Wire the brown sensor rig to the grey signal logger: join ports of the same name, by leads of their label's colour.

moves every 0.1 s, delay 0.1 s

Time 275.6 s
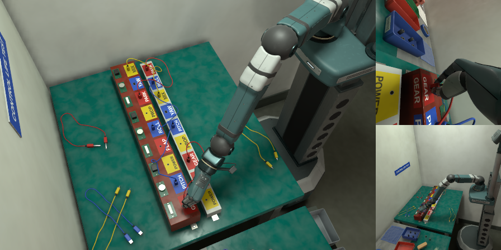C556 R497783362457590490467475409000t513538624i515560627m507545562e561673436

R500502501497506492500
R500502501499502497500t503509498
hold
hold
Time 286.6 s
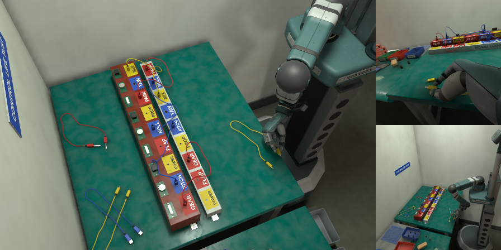C556 R583797422520562424404500474003t515531624i517553626m506544567e575696425

R494488499504498505500t501505499
R487476497508496511500t501506499i500494498
R479474496510495514500m500500499
R473477497511496514500
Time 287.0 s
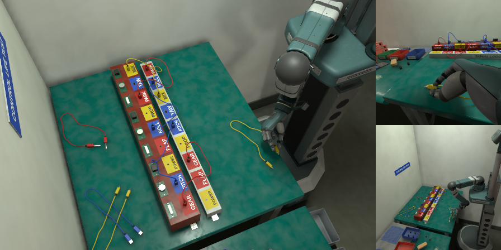C556 R579791421516570430405491469003t515531624i516553626m506544567e573688426

R470480501511497514500
R469483505512498514500
R466485505512498513500
R463487502513497513500
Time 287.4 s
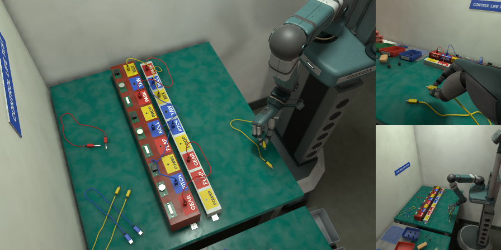C556 R565783422503583444410478463003t515531624i516553626m506544566e566670433

R462488501513496513500
R461490501513496512500
R460491501514496511500t501507498i501492497m500501499
R460492501514495511500t501509498i501491497m500501498
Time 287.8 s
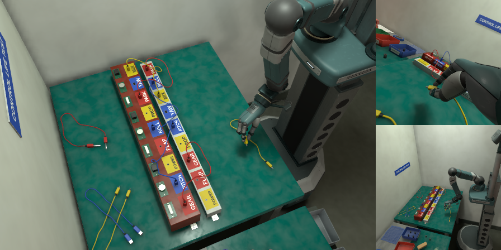C556 R548778423488591461417469452003t515531624i516553626m506544566e561656443

R460494501514494511500t502510497i502490496
R460496501514494510500t502512497i502489496m500500498
R460497501514494510500t501513496i502487495
R461497501514493510500
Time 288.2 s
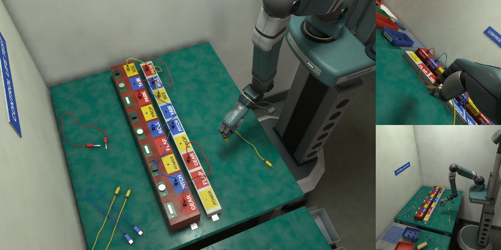C556 R530776423476595480427469439003t515531624i517553626m506545564e559648451

R462499501515493509500t501513496
R463501501515492508500
R464502501514492509500
R465504501514492509500
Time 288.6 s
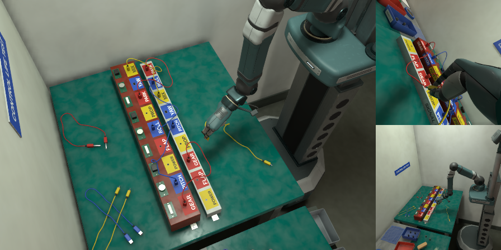C556 R513776424464593497439474425002t515532624i516553626m506545563e557646456

R467506501514491508500
R469508501514491507500
R472511501514491507500
R476515501513490507500
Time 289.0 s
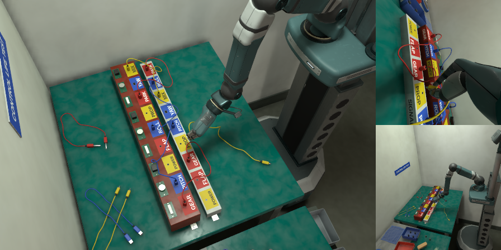C556 R499779425453587511453486413002t515532624i516553626m506545563e553649458

R482518501512490507500
R489518500510492505500
R496511500506495503500t502511497i502489496
R499504500t501508498i502491497
